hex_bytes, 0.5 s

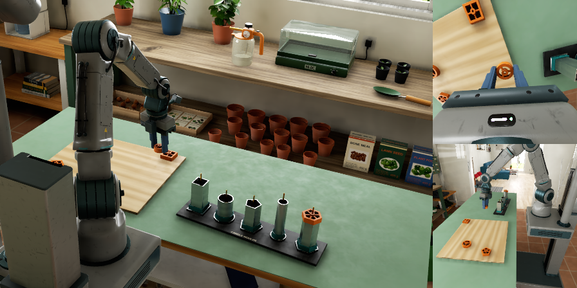R -132 901 1564, 6 99 8, 80 0 -60, 36. Base. Camera 1047, 3 49 87, 100 -6 0

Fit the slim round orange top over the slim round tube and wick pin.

839E0570A800800800FFF800800800
